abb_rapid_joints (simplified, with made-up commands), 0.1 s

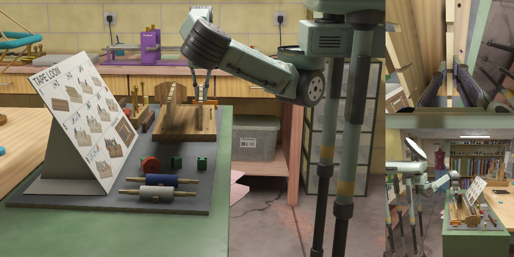R joints -47 111 66 130 59 93 -3, 516 -139 973, 0 -1 -100, -100 -8 0, 11. Torso joints 618. Base. Camera 400 1306 1306, 9 -95 -29, -100 -10 0
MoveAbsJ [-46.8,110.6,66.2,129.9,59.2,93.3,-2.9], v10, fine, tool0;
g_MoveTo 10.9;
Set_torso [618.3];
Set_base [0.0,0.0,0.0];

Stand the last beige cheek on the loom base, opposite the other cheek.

MoveAbsJ [-46.9,110.7,65.9,130.0,59.0,93.3,-3.0], v20, fine, tool0;
g_MoveTo 23.1;
Set_base [0.1,-0.1,0.0];
